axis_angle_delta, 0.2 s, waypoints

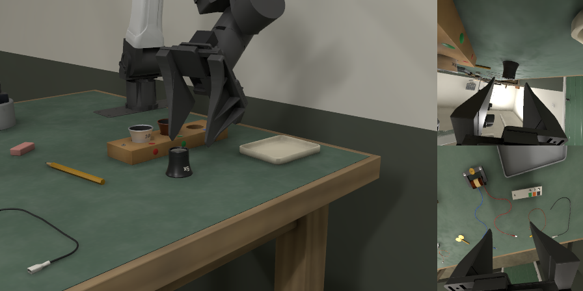R 400 -296 127, 3 1 -100, 2 100 1, 75. L 439 136 49, 22 -78 -59, 96 27 0, 59. Camera 998 -303 248, -72 63 -29, 66 75 0

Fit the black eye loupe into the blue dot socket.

right position: 0.0 0.0 0.0
left position: 0.0 -0.9 -0.6; rotation: -0.70 0.32 -0.64 0.6
